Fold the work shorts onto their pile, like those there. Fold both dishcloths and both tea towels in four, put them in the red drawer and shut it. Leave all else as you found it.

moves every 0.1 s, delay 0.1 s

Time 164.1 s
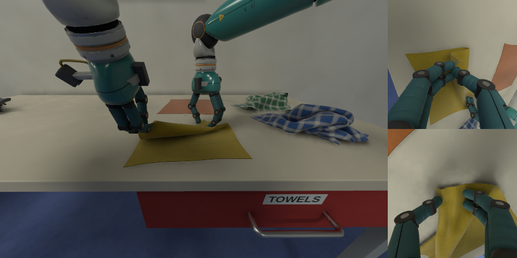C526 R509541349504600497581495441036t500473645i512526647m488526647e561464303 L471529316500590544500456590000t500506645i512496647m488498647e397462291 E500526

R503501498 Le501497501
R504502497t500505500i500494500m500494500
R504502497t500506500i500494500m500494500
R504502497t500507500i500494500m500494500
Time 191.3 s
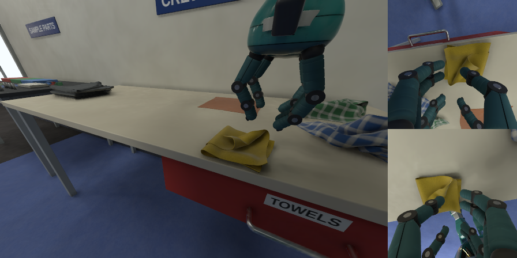C526 R541519320495600493582500442027t500477645i512521647m488521646e607449285 L528518301505600507418500558026t500522645i512479647m488479646e451461303 E500526

R504499502500501500500 L496500505498501499500t500505500i500496500m500496500
R509497504500502499500 L492501511496503498500t500509500i500491500m500492500
R513494507501504499500 L488502517495505496500i500492500
R515493509502505499500 L485503520493507495500m500495500
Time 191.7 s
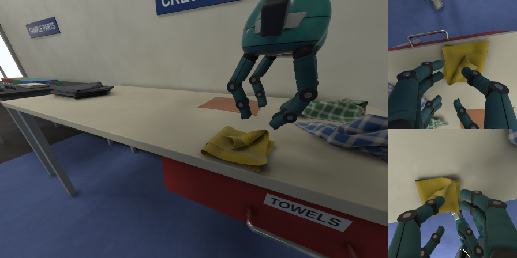C526 R543518321495600493581500441027t500477645i512521647m488521646e608449284 L527518303507600504420503560034t500527645i512475647m488475646e448462303 E500526

R517493510502505498500 L484505520492508496500
R518493510502505498500 L487506518493508496500
R517494510502506498500 L489507515493507495500
R517494510502506498500 L490508513492507495500
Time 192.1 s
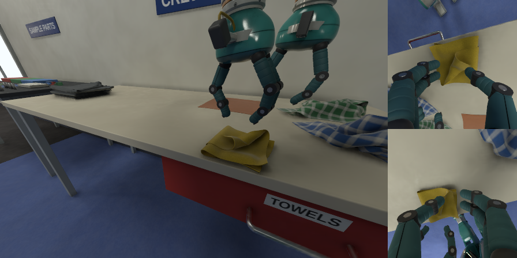C526 R551515325497600496576500435027t500477645i512521647m488521646e611447281 L521520311513599492428515567044t500531645i512470647m488470646e439467303 E500526

R517495510502505499500 L492509510492508496500
R518495511502505499500 L494510508493507496500
R518496511501506499500 L497511505495506496500
R517496511501506499500 L499513502496504497500
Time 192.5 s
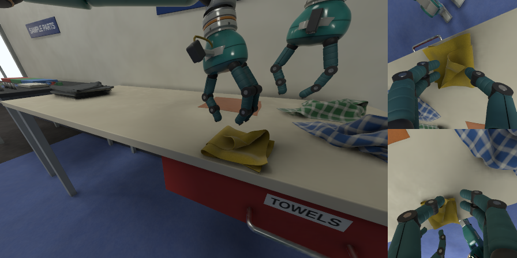C526 R559513330499600499570500428027t500477645i512521647m488521646e613447279 L517524316519596479437528572044t500531645i512470647m488470646e436472303 E500526

R517497511500506499500 L500518500498502499500
R517498510500506499500 L500522500
R514498508500505500500 L500519500
R509499505500503500500 L500513500
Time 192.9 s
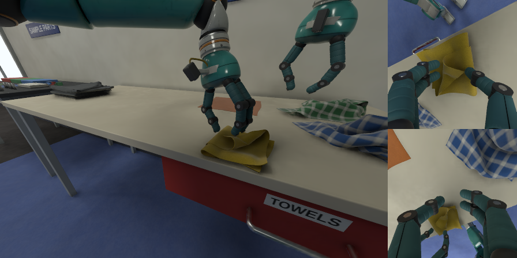C526 R567511335500600500562500422027t500477645i512521647m488521646e615447277 L517533316520595475441532574044t500531645i512470647m488470646e436478302 E500526

R504500502500502500500
R501500501
L500500500
hold
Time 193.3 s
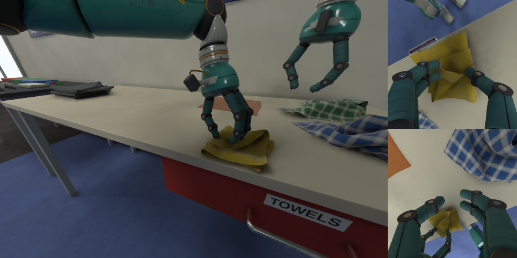C526 R569511336500600500560500420027t500477645i512521647m488521646e615447277 L517535316520595475441532574044t500531645i512470647m488470646e436479302 E500526

hold
L502500498
L504500495
L506500492
L508500490
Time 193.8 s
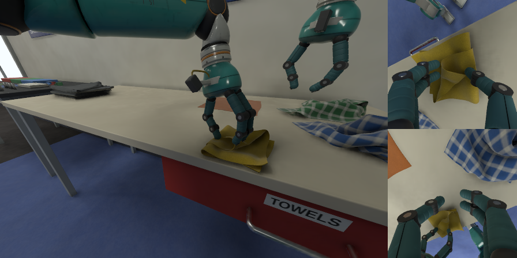C526 R569511336500600500560500420027t500477645i512521647m488521646e615447277 L519535314520595475441532574044t500531645i512470647m488470646e437479302 E500526

L508500490
L508500490
L509500489
L509499489
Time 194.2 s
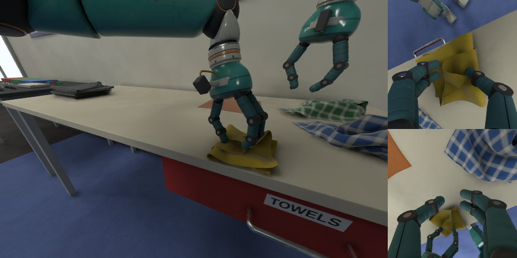C526 R569511336500600500560500420027t500477645i512521647m488521646e615447277 L522535310520595475441532574044t500531645i512470647m488470646e439480302 E500526

L509499490502500501500
L509500490503500503500
L509500489503500503500
L508500489503500502500
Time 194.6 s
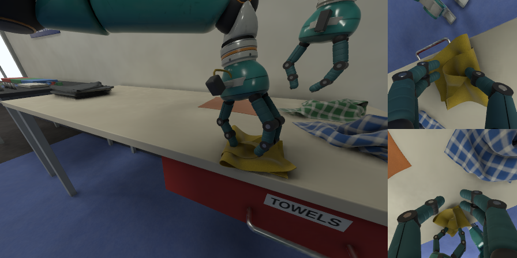C526 R569511336500600500560500420027t500477645i512521647m488521646e615447277 L526535306518596478440528575044t500531645i512470647m488470646e442479302 E500526

L506499492502500502500
L504499495
L502500498
L500501499501500500500
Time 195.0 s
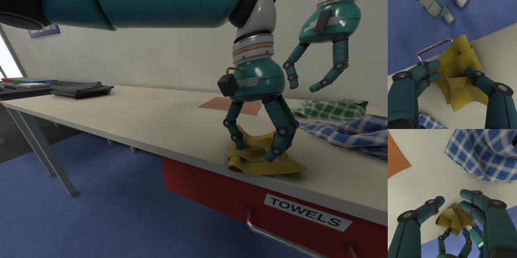C526 R569511336500600500560500420027t500477645i512521647m488521646e615447277 L528535302515597480439525575044t500531645i512470647m488470646e445478302 E500526

L500500500
hold
hold
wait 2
L500495500
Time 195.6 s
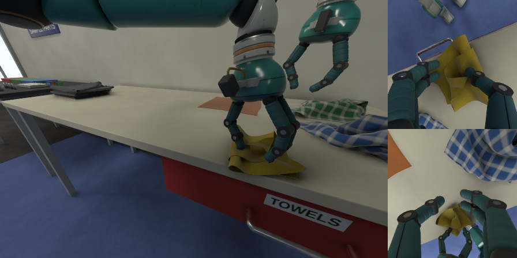C526 R569511336500600500560500420027t500477645i512521647m488521646e615447277 L528535302515597481439524576044t500531645i512470647m488470646e445477302 E500526

L500489500
L500484500501499501500
L501480500502498502500
L504478501505495505500
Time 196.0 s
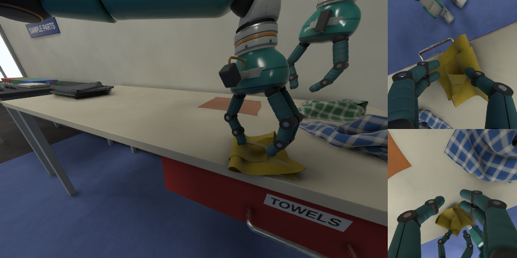C526 R569511336500600500560500420027t500477645i512521647m488521646e615447277 L528529302515597482438523575044t500531645i512470647m488470646e446473303 E500526

L507479503507493507500
L511480505509492508500
L514482506509492508500
L512486505507494507500
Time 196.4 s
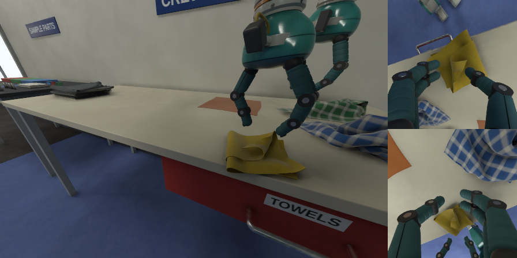C526 R569511336500600500560500420027t500477645i512521647m488521646e615447277 L531521304507599493430510571044t500531645i512470647m488470646e452466302 E500526

L508491503504496504500
L504496502502498502500
hold
hold
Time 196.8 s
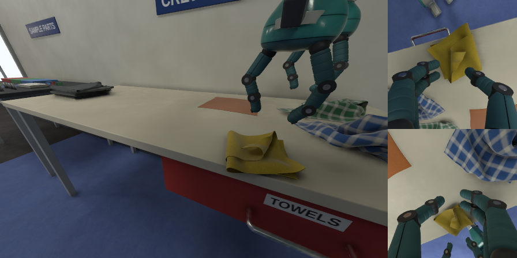C526 R569511336500600500560500420027t500477645i512521647m488521646e615447277 L535517306500600500425500566044t500531645i512470647m488470646e460460301 E500526

hold
R495501502500502500500t500499500i500501500m500501500e496496503 L493500506500503500500t500495500i500506500m500505500
R490502506500504500500 L485501514500506500500
R483504510500507500500 L477502522500509500500t500495500m500505500
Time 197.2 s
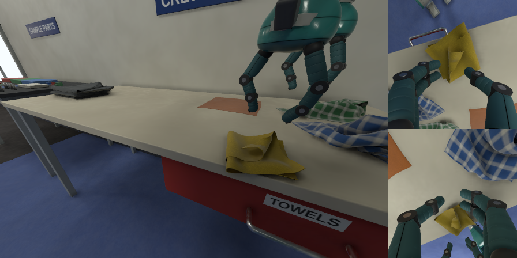C526 R567511336500600500558500419028t500477645i512522647m488521646e614447278 L532517308500600500427499569039t500529645i512473647m488472646e459461301 E500526

R479506512500509500500 L471503527499511500500t500498500i500501500m500501500
R478505513500510500500 L468501528500513500500t500497499i500503499m500502499
R477504513500510500500 L468501528500513500500t500497500i500502500m500503500
R478504512500510500500 L468502529500513500500t500497500i500503500m500502500
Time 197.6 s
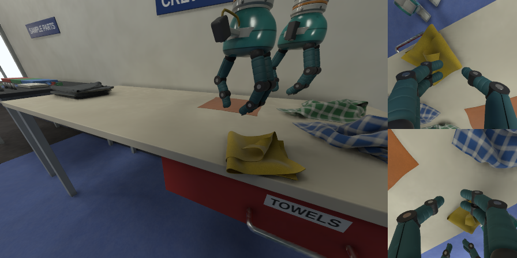C526 R558514342500600500547500412028t500477645i512522647m488522646e607448284 L520518319500600500441500580031t500525645i512477646m488476646e448461303 E500526

R478505513500510500500 L468502529500513500500t500494499i500505499m500504499
R478506513500510500500 L468502529500512500500t500499500i500501500m500501500
R478505512500509500500 L468502529500512500500t500501500i500499500
R478505512500509500500 L468502529500513501500t500503501m500499501
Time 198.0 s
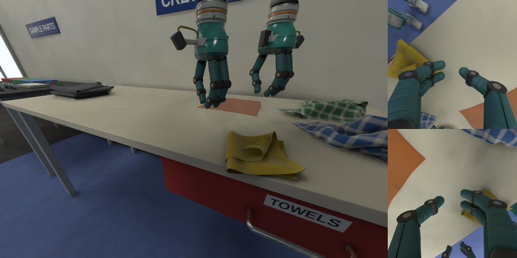C526 R547516348500600499531499405028t500477645i512522647m488522646e596450292 L504519334500600500459501591025t500521645i512479646m488478646e435462303 E500526

R478505513500510500500 L468502529500513501500
R478505513501510500500 L469502528500513500500
R478505513501510500500 L468501528500513500500
R478505513500510500500 L468501529500512500500
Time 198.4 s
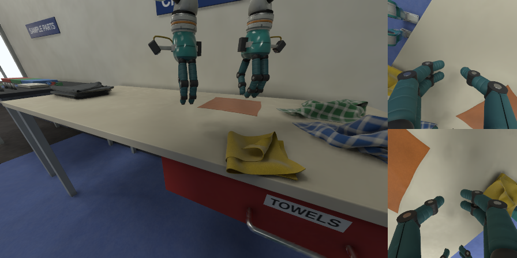C526 R539518353500600500518500402029t500477645i512522647m488522646e588452296 L491520345500600499476501597028t500523645i512478646m488478647e430463303 E500526

R478505513500509500500 L468502529501513500500
R478505513500509500500 L468502529501513500500
R479505512500509500500 L470502527500512500500
R483504509501508500500 L477502521500510500500
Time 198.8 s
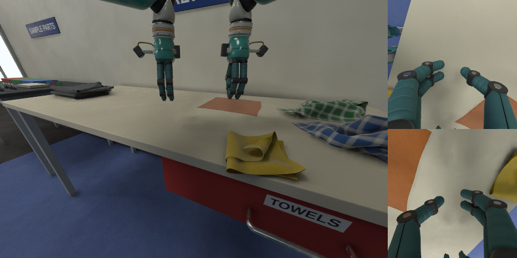C526 R528521360500600499502499400029t500477645i512522647m488522646e573455301 L475521359500600499497501600028t500523645i512478646m488478647e427463302 E500526

R489502506501505500500 L485501513500507501500
R495501503 L493500507
R499500501500501501500
R500500500 L500500500501500500500
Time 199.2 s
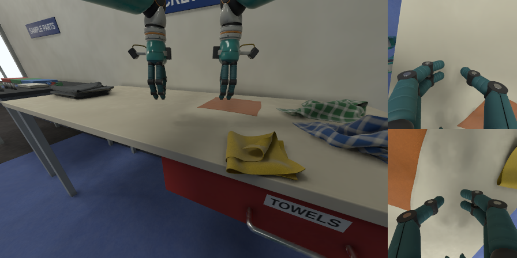C526 R525521361500600500497500400029t500477645i512522647m488522646e570456302 L471521363500600499503501600028t500523645i512478646m488478647e428463302 E500526

R500500500500500500500
hold
B500501499
B503504494
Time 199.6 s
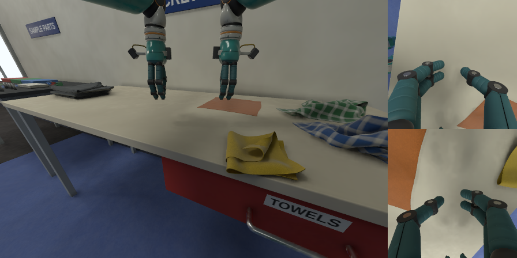C526 R525521361500600500497500400029t500477645i512522647m488522646e570456302 L471521363500600500503500600028t500523645i512478646m488478647e428463302 E500526

B507509486
B513515476
B518520466
B522525458
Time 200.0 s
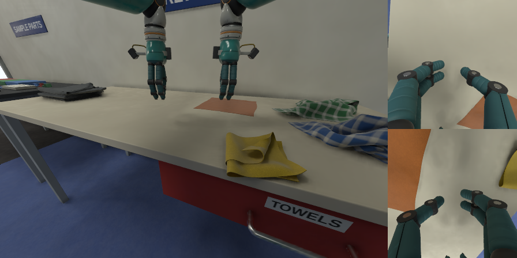C526 R525521361500600500497500400029t500477645i512522647m488522646e570456302 L471521363500600500503500600028t500523645i512478646m488478647e428463303 E500526

B525529453
B527531448
B528532446
B528532446
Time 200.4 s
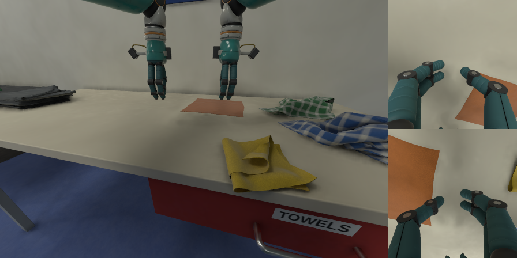C526 R525521361500600500497500400029t500477645i512522647m488522646e570456302 L471521363500600500503500600028t500523645i512478646m488478647e428463302 E500526

B527531447
B525529452
B523526457
B519521464
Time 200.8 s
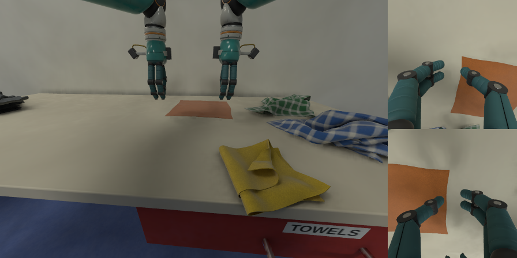C526 R525521361500600500497500400029t500477645i512522647m488522646e570456302 L471521363500600500503500600028t500523645i512478646m488478647e428463302 E500526

B514516473
B508511483
B503504493
hold
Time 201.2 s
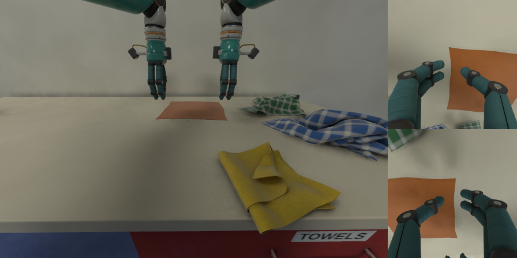C526 R525521361500600500497500400029t500477645i512522647m488522646e570456302 L471521363500600500503500600028t500523645i512478646m488478647e428463302 E500526

hold
hold
hold
R498505501 L499505501500499500500
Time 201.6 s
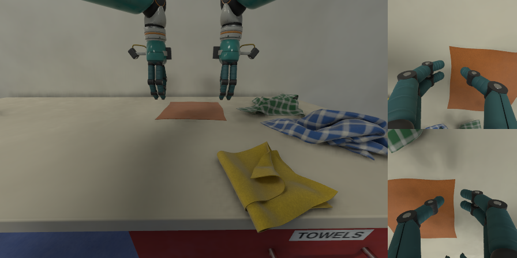C526 R525521361500600500497500400029t500477645i512522647m488522646e570456302 L471521363500600500503500600028t500523645i512478646m488478647e428463302 E500526

R498510502500501500500 L500510502500498500500
R498517503499502500500 L500516503499497500500
R497521504499503500500 L499520504499497500500
R497523503500503500500 L500523503500497500500
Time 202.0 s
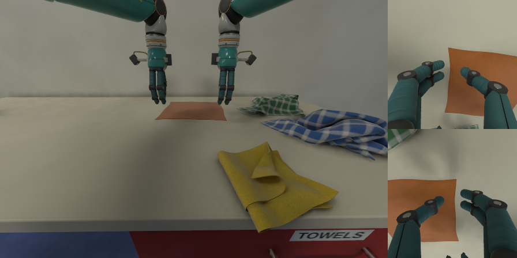C526 R524527362500600499495499400029t500477645i512522647m488522646e568458303 L471526364500600499500501600028t500523645i512478646m488478647e429465302 E500526

R498522502500503500500 L500523502500496500500
R499523500 L500522501
R500522500 L500521501
R500517500 L500517500
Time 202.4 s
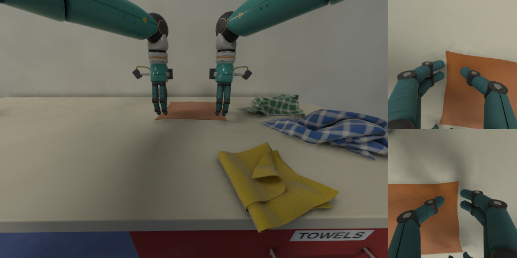C526 R523538363500600499491499400029t500477645i512522647m488522646e565466303 L471538365500600499496501600028t500523645i512478646m488478647e432472302 E500526

R500511500 L500511500
L500505500
hold
R500502500
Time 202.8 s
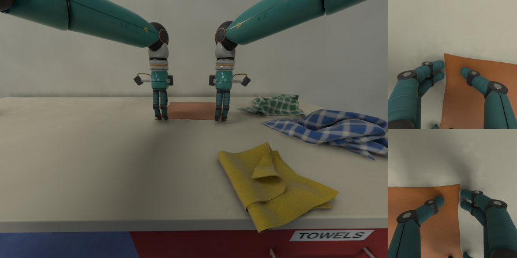C526 R523541363500600499491499400028t500477645i512522647m488522646e564467303 L471540365500600499496501600028t500523645i512478646m488478647e432473302 E500526

hold
Rt500504500i500496500m500496500 Lt500496500i500504500m500504500
R501501502i500495500m500495500 L500502501t500495500m500505500
R501501503t500504500i500495500 L500502503i500504500m500505500
R500501503t500504500i500495500m500495500 L500502503t500496500i500505500m500505500
R500501503t500504500i500495500m500495500 L499501502t500496500m500505500
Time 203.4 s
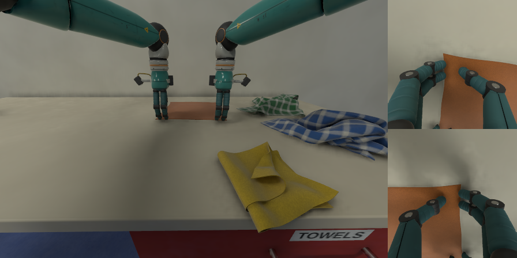C526 R523541364500600499491499400019t500481645i512518647m488517646e563467303 L471540366500600499496501600019t500518645i512482646m488482647e433473303 E500526

R500501503t500504501i500495500m500495500 L500501502t500496501i500505500m500505500
R500501503t500503501i500495500m500495500 L500501503t500496500i500505500m500505500
R500501503t500504500i500495500m500495500 L500501503t500496500i500505500m500505500
R500501503t500505500i500495500m500495500 L500502503t500496500i500505500m500505500
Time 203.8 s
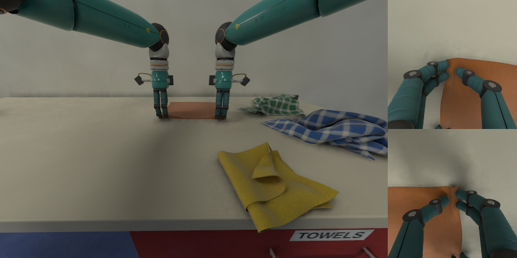C526 R523541365500600499491499400010t500486645i512513647m488512647e562468303 L471540367500600499496501600010t500514645i512487647m488487647e435473303 E500526

R500501503i500495500m500495500 L500501503t500496501i500505500m500505500
R500501503t500504500i500494500m500495500 L500501502t500496501i500505500m500506500
Rt500504500i500494500m500495500 L500502501t500496500i500505500m500506500
Rt500504500i500494499m500495500 Lt500494500i500506500m500506500
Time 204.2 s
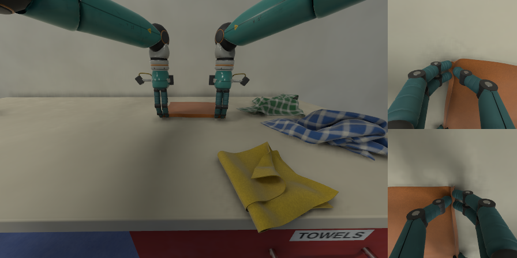C526 R523540367500600499491499400000t500491645i512507647m488507647e560468304 L471540369500600499496501600000t500509646i512492647m488493647e437473303 E500526

Rt500505500i500493499m500494500 Lt500496499i500506499m500506499
Rt500504498i500495498m500496498 Lt500498499i500502499m500504498
Rt500508496i500491496m500493496 Lt500494497i500504498m500507497
Rt500512494i500488495m500490495 Lt500490496i500506497m500510496
Rt500513495 Lt500488495i500508497m500511496
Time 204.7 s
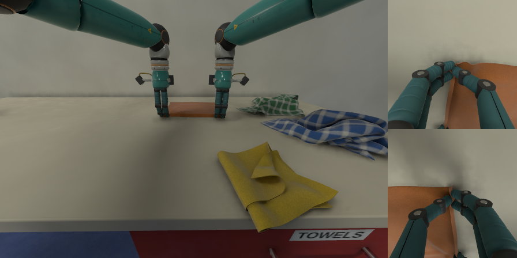C526 R523540367500600499492499400000t500492646i512504648m488504647e560468304 L471540369500600499496501600000t500507646i512498646m488495648e437473303 E500526

R501502500 L499502500m500511495
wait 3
R501498499500498500500 L499498499500501500500
R501493497501496500500 L499493497500503500500
R499488495502496500500 L499489494501504500500
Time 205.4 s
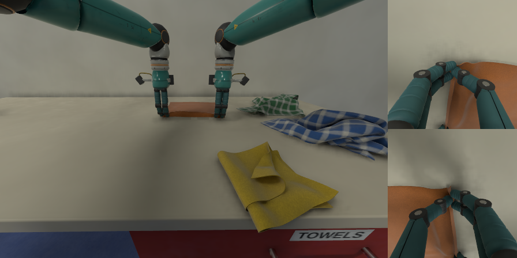C526 R523540366500600499493499400000t500492646i512504648m488504647e561468304 L471540368500600499497501600000t500506646i512499646m488495648e437473303 E500526

R498487491503496500500 L498488491503503500500
R497489488503497500500 L496490488504502500500
R495492486504499500500 L495493485504500500500
R493494483504500500500 L494495482504500500500
